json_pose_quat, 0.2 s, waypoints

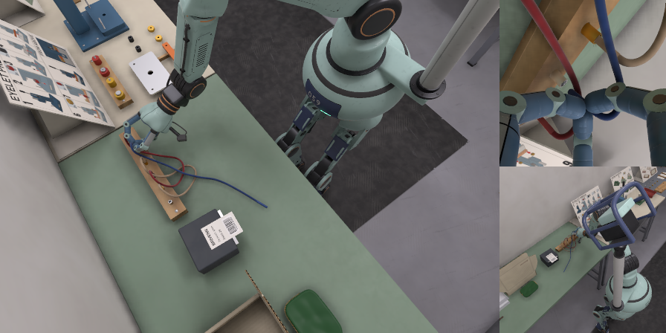R 604 -232 68, 87 -8 -49, 50 6 86, 1, tips 0 -6 130, 11 5 133, -7 4 133. Base. Camera 602 326 856, -24 -33 -91, -76 65 -4
{"arm": {"position": [0.604, -0.232, 0.068], "rotation": [0.390, 0.606, 0.617, 0.317], "gripper": 0.001, "thumb": [0.000, -0.006, 0.130], "index": [0.011, 0.005, 0.133], "middle": [-0.007, 0.004, 0.133]}, "base": [0.000, 0.000, 0.000]}

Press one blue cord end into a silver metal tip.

{"arm": {"position": [0.604, -0.232, 0.064], "rotation": [0.387, 0.615, 0.605, 0.326], "gripper": 0.006, "thumb": [0.000, 0.006, 0.121], "index": [-0.009, -0.006, 0.114], "middle": [0.014, -0.007, 0.113]}}
